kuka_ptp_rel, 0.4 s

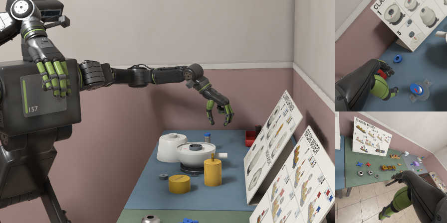R joints 112 37 -74 92 -101 97 -127, 519 -158 375, 0 0 -100, 100 0 0, 96, tips 15 -12 123, 21 106 124, 4 106 125, -13 107 122, -28 104 102. L joints 114 115 -106 104 68 -62 21, 316 633 110, 0 2 -100, -87 -50 -1, 37, tips 16 -20 124, 24 -73 125, 7 -73 125, -10 -40 66, -22 -39 60. Torso joints 366. Base. Camera 1690 -722 586, -76 61 -22, 63 78 -4

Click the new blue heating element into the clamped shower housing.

R: PTP_REL {A1 0.01, A2 -0.11, A3 -0.03, A4 -0.03, A5 -0.02, A6 0.02, A7 0.06}
L: PTP_REL {A1 -1.11, A2 4.00, A3 -0.27, A4 9.83, A5 -1.56, A6 -0.83, A7 2.78}
